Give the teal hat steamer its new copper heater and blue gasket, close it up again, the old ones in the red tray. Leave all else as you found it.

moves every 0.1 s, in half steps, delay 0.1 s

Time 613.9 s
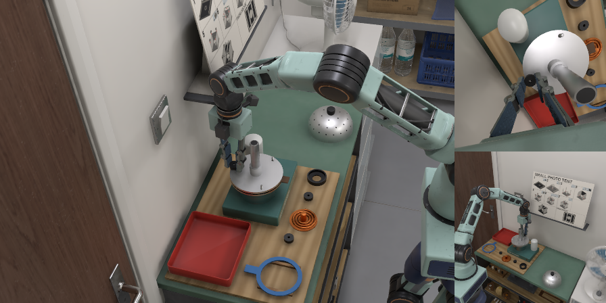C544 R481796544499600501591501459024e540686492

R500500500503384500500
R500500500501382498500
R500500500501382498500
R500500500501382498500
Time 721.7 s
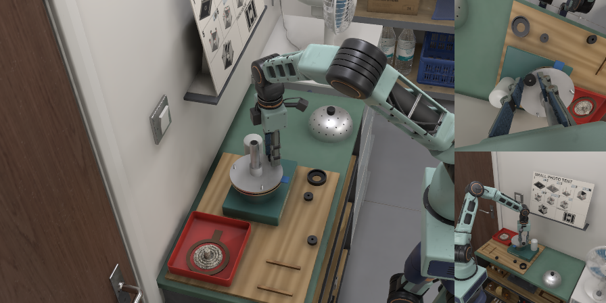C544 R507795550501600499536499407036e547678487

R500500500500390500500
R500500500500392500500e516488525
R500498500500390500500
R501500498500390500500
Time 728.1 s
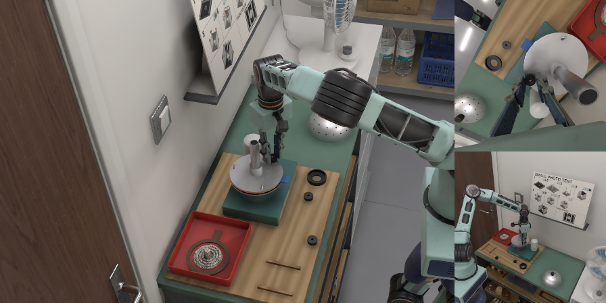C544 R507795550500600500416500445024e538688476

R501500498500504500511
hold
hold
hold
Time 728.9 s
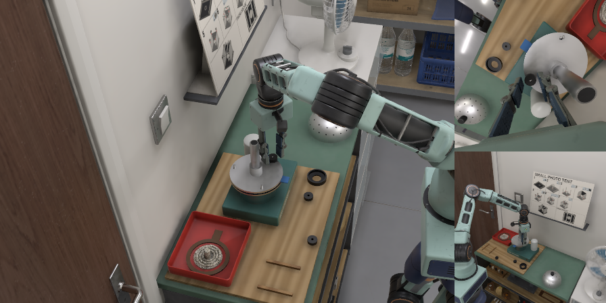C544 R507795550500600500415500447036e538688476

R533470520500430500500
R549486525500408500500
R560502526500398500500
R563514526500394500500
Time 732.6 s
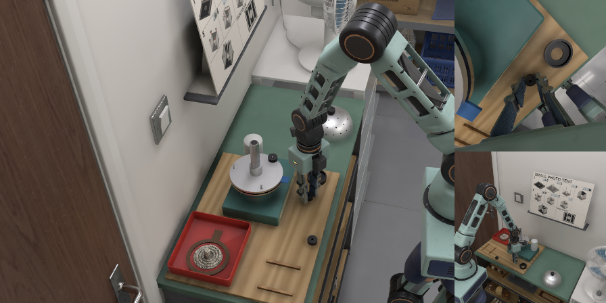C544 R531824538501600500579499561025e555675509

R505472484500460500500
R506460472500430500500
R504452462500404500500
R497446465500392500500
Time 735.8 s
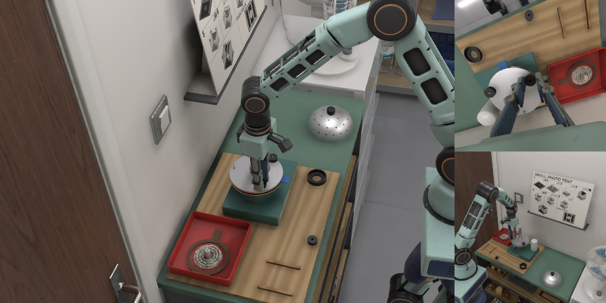C544 R498793524501600500460500408025e567669517

hold
R500506500
R500512500500508500500
R500510500500548500500
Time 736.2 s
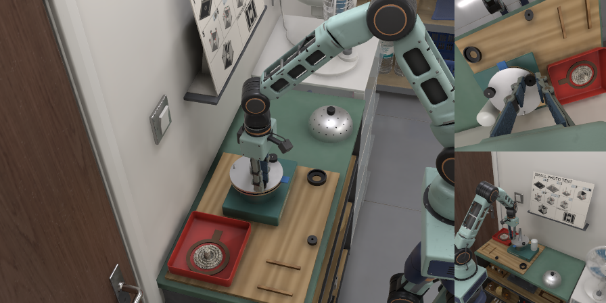C544 R498794524501600500459500409025e567669517

R500502500500592500500
R500502500500612500500
R500502500500614500500
R500502500500618500500
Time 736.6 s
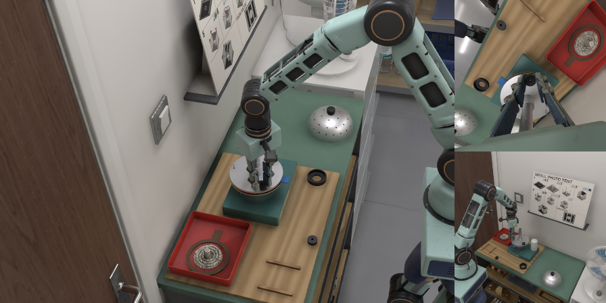C544 R498794524501600500411501454025e565669513

R500502500500618500500
R500502500500616500500
R500502500500614500500
R500502500500616500500e488498466
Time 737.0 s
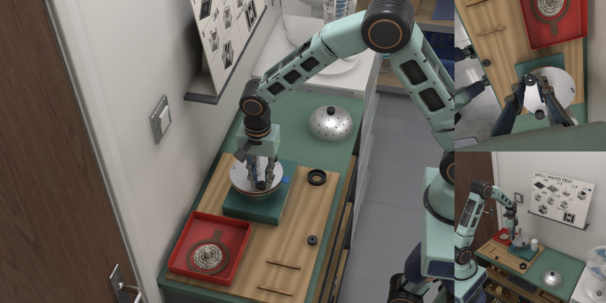C544 R498795524501600500408501540025e563668506

R500502500500616500500
R500502500500616500500
R500502500500614500500
R500502500500616500500
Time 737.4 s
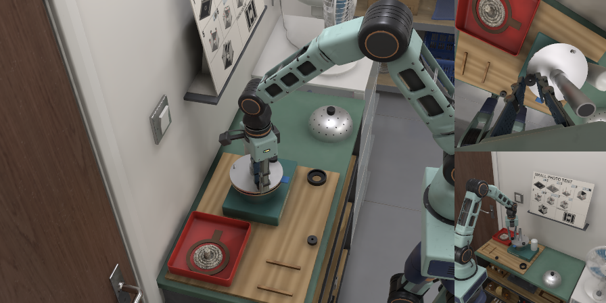C544 R498795524501600500473500596025e561668500

R500502500500616500500
R500502500500616500500
R500502500500616500500
R500502500500616500500
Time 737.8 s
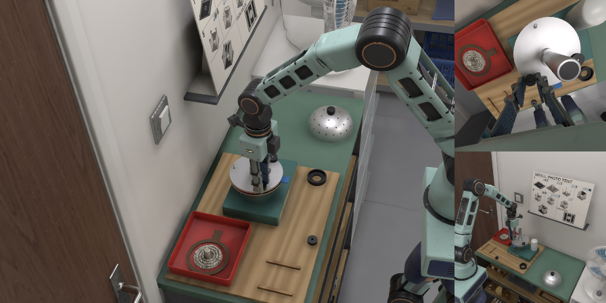C544 R498795524501600500556500583025e559668494

R500502500500616500500
R500502500498616499500e485512463
R500502500498616499500
R500502500500616500500
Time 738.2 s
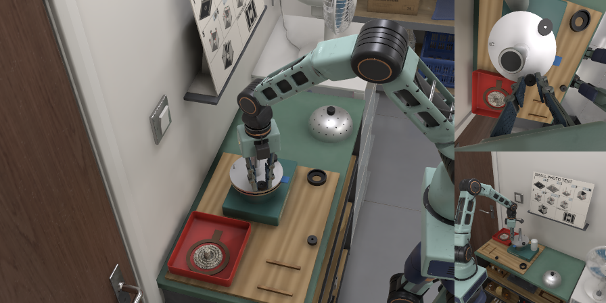C544 R499795524501600499600499508025e556670487

R500502500500616500500
R500502500501616498500
R500502500501614498500
R500502500498614499500
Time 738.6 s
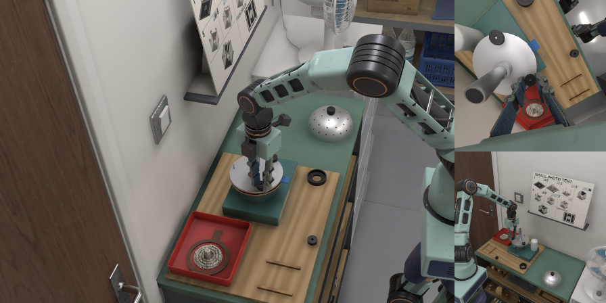C544 R499795524501600500570500429025e553673479

R500502500498616499500
R500500500500616497500
R500500500500616497500
R500500500500616497500
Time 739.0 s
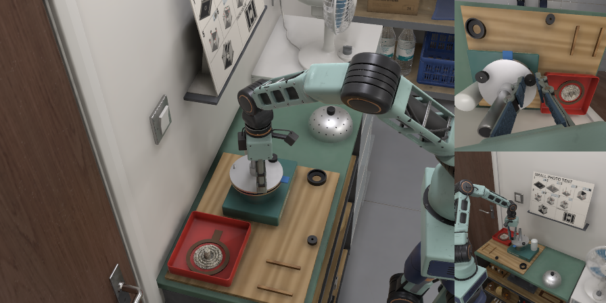C544 R499794524501600500490500401025e550677472

R500500500500608500500e479530461
R500500500500566500500
hold
hold
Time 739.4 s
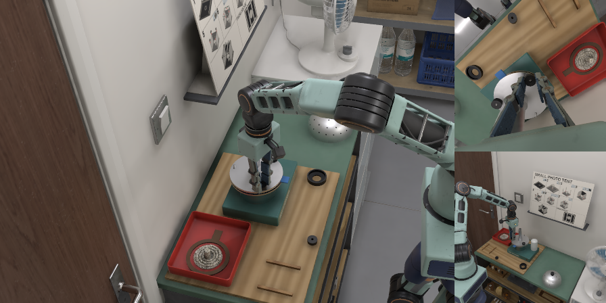C544 R499794524500600500433500426025e546682464

hold
R500500500500500500511
hold
hold
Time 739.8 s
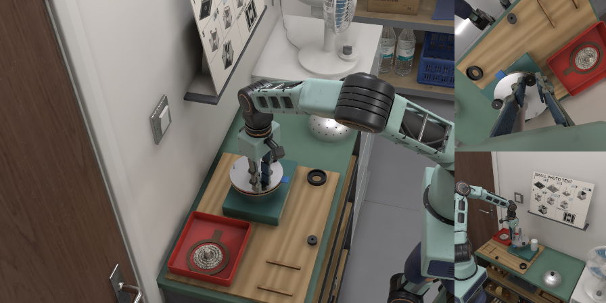C544 R499794524500600500433500426027e546682464

hold
R500500500500474500500
R500502500500430500500
R500500500500400500500
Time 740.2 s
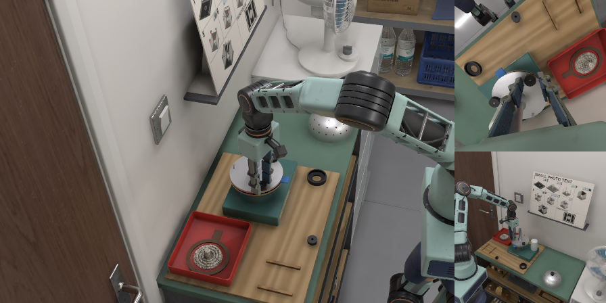C544 R498795524500600500445500416036e547681465

R499500502500390500500
R500500500502388501500
R502500501502390501500
R500498500500390500500
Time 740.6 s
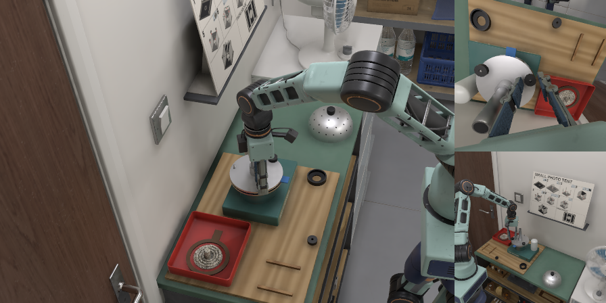C544 R498795524501600500525500403036e550676472

R500500500500392500500
R500500500499392502500
R501500498499390502500
R500500500500390500500
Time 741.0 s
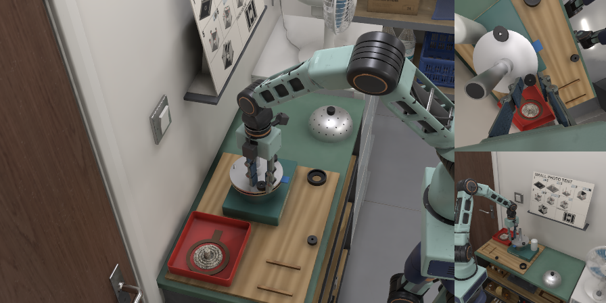C544 R499795524501600500589499454036e554672480

R500500500500390500500
R499500502500390500500
R502500501500390500500
R500500500500390500500
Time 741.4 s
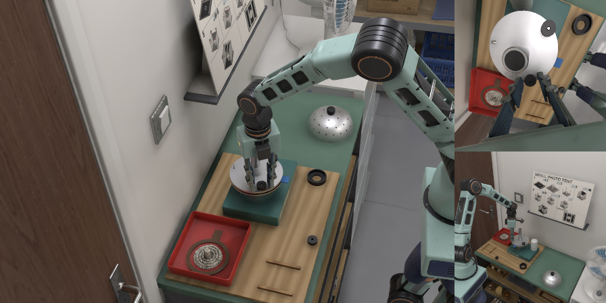C544 R498795524501600500594499535036e556670488

R500500500500390500500
R500500500500390500500
R500500500500388500500
R500500500500390500500
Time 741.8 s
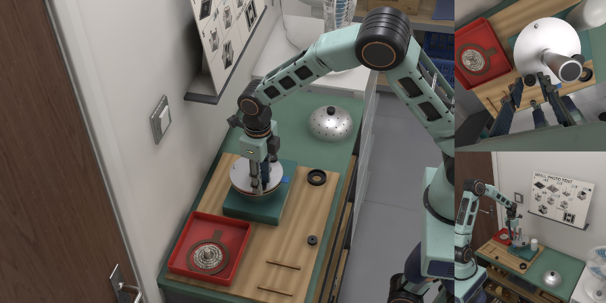C544 R498795524501600500536499593036e559668494

R500500500500390500500e509498522
R500500500500388500500
R501500498500390500500
R500500500500390500500
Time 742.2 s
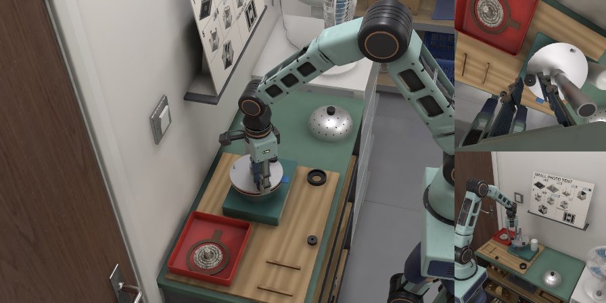C544 R498795524501600500454500589036e561668499

R500500500500390500500
R500500500500388500500
R500500500498390499500
R500500500498390499500
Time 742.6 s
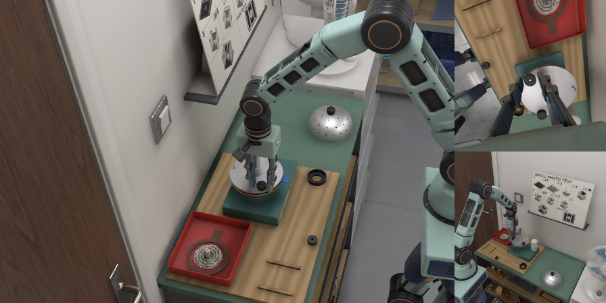C544 R498795524500600500406500535036e563668506

R500500500500388500500
R500500500499388502500
R500500500500390500500
R500500500500402500500
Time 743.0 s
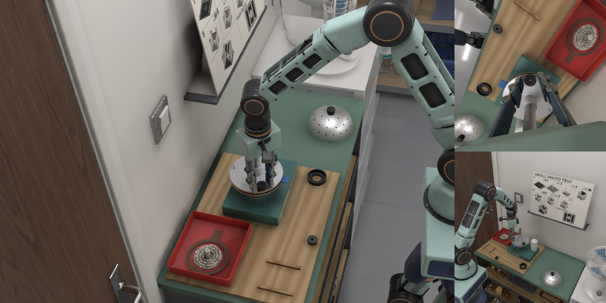C544 R498795524501600500417500444036e565669512

R500500500500426500500
R502500501500452500464
R500500500500480500500
hold
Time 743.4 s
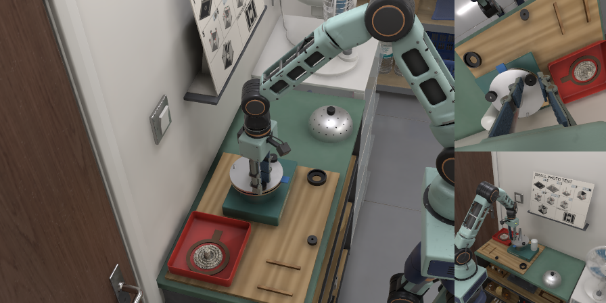C544 R498795524501600500453500411032e566670517

hold
hold
hold
R500500500500526500500
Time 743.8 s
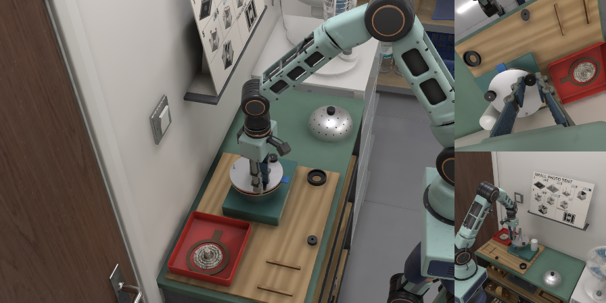C544 R498795524501600500454500411026e566670517

R500500500500572500500e492494474
R500502500500604500500
R500502500500614500500
R500502500500614500500
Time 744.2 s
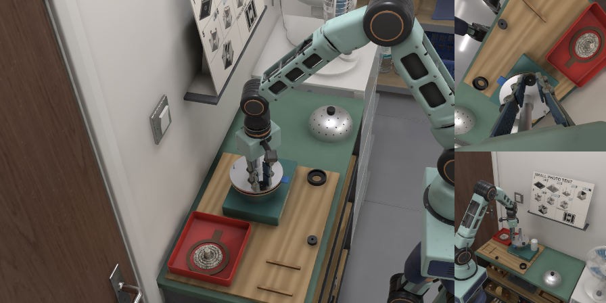C544 R498795524501600500413501451026e565669513

R500502500500614500500
R500502500500614500500
R500500500500614500500
R500500500500616500500
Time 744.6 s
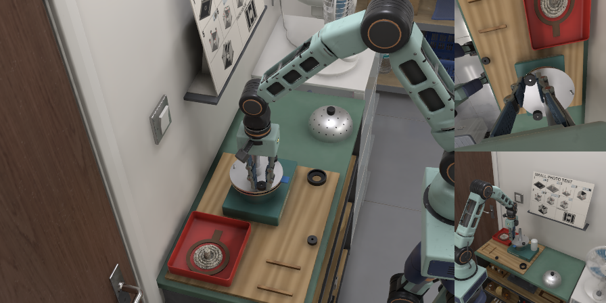C544 R498795524501600500406501535026e563668507

R500502500502614501500
R500500500502614501500
R500500500500616500500
R500500500500616500500
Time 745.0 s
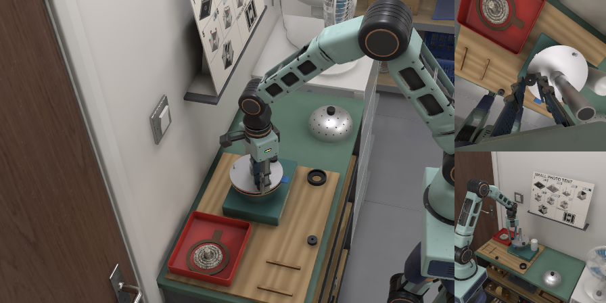C544 R498795524501600499466501594026e561668501

R500500500501614498500e488504463
R500500500501614498500
R500500500501616498500
R500500500500614500500
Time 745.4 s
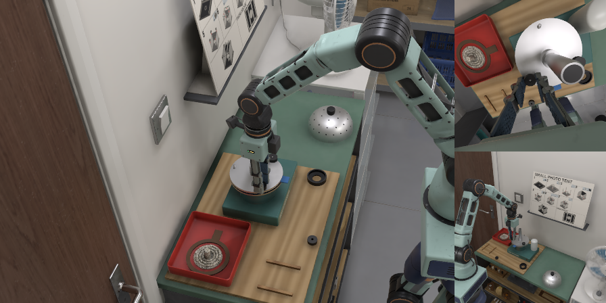C544 R499795524501600500551500586026e559669494

R500500500500614500500
R500500500501616498500
R500500500501614498500
R500500500498614499500
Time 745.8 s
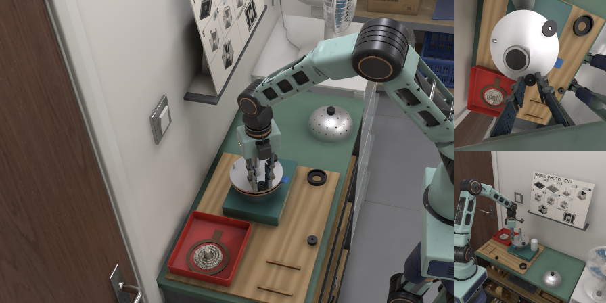C544 R499795524500600500599500516026e557670487

R500500500498614499500
R500500500500616497500e480516460
R500500500500616497500
R500500500500612497500
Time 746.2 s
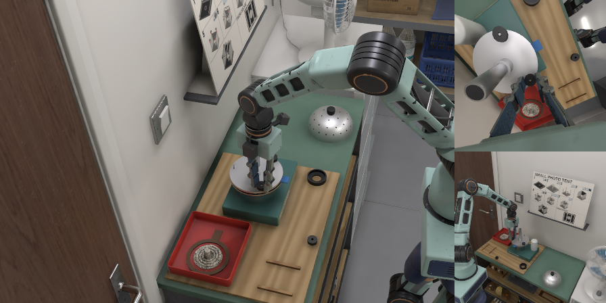C544 R499795524500600499576500435026e554672480

R500500500500614497500
R500500500500614497500
R500500500498614499500
R500500500498614499500
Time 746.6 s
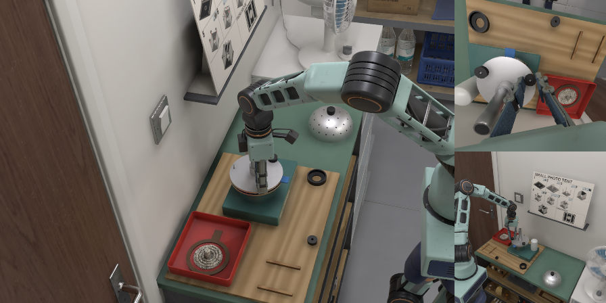C544 R499795524500600500500500400026e550676472

R500500500498616499500
R500500500498590499500e483528469
R500500500498544499500
hold
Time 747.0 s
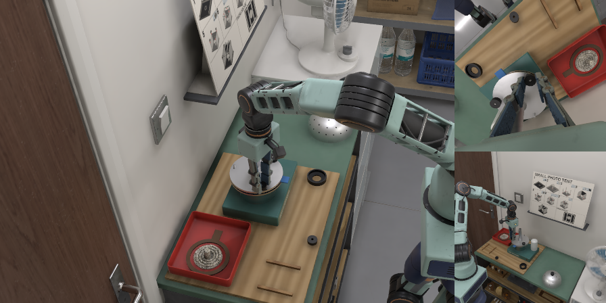C544 R499795524501600500434500425026e547682465

hold
R500500500500498500510
hold
hold
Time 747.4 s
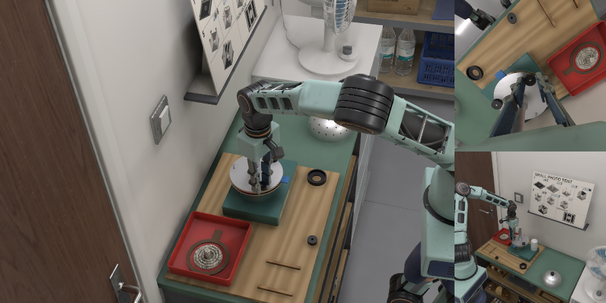C544 R498795525501600500433501426033e546682464

hold
R500500500500492500500
R500500500500454500500
R500500500500412500500
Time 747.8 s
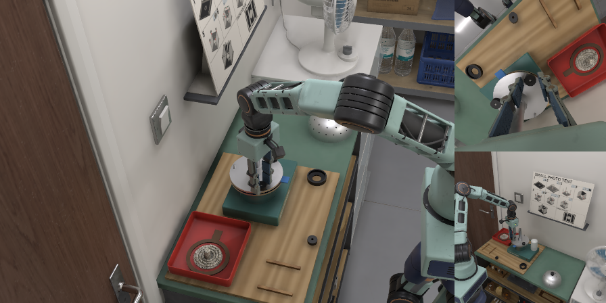C544 R498795524501600500438501421036e546682464

R502500501499392502500
R502500501499390502500
R500500500502390501500
R498500499502388501500
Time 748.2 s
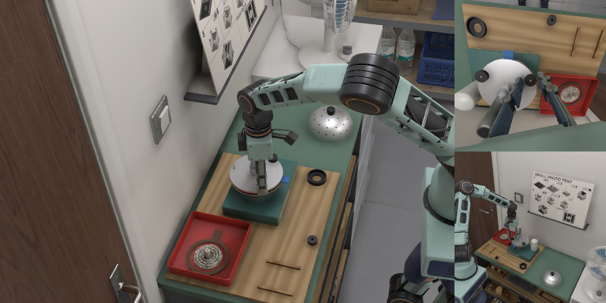C544 R499795525501600500513499401036e550677472

R500500500500388500500
R502500501500388500500
R500500500500390500500
R500500500500392500500
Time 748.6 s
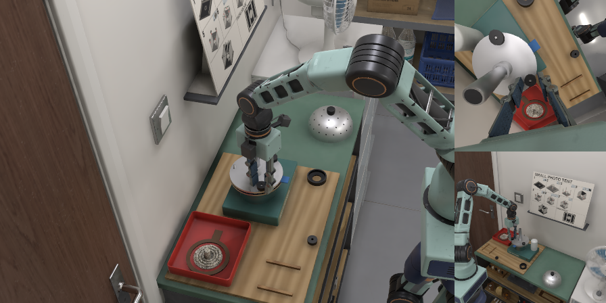C544 R499795524501600500584499445036e553673479

R500498500499390502500
R500500500499390502500
R500500500500390500500
R500500500500390500500
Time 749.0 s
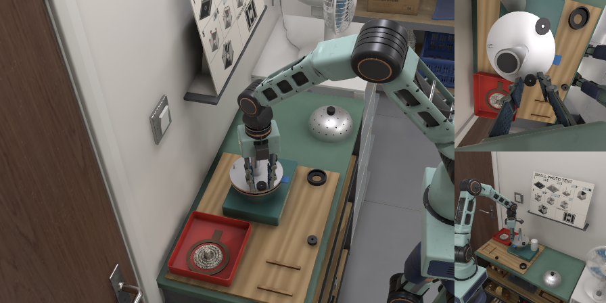C544 R499795524501600500597499525036e556670487

R500500500500390500500
R502500501500390500500
R500500500500388500500
R500500500500390500500
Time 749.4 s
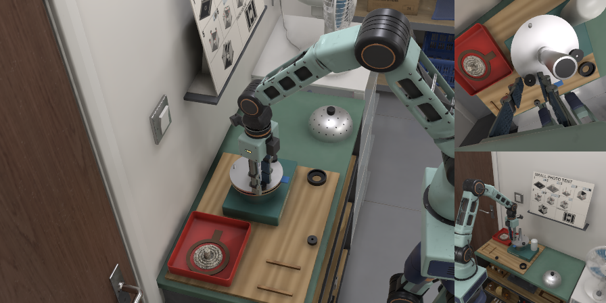C544 R499795524501600500545500589036e559669493

R500500500500390500500
R500500500500388500500e509498522
R500500500500390500500
R500500500500390500500
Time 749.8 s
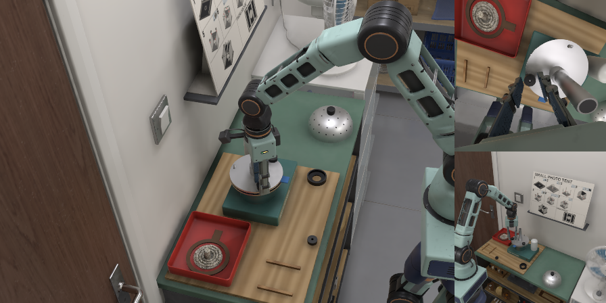C544 R498795524501600500463500593036e561668499

R500500500500390500500
R500500500500390500500
R500500500500390500500
R500500500500390500500
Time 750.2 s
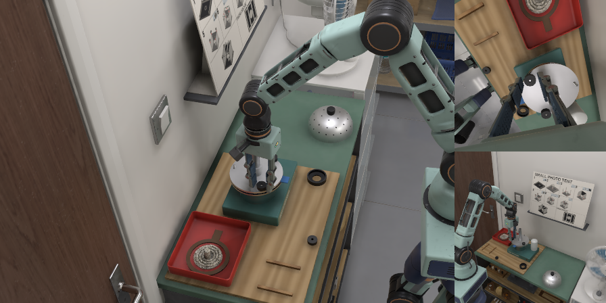C544 R498795524501600500406501535036e563668505

R500500500500388500500
R501500498500390500500
R501500498498390499500
R500500500498392499500
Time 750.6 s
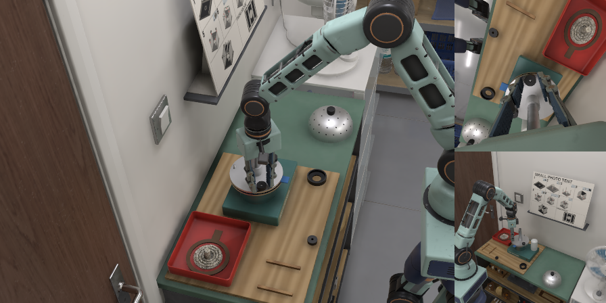C544 R498795524501600500412501453036e565669511

R499500502499412502500
R500500500499438502464
R500500500500468500500
R500500500500490500500
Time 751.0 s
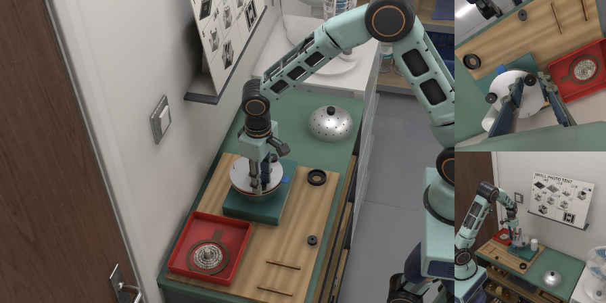C544 R498795524501600500452500412033e567670517

hold
hold
hold
R500500500500508500500
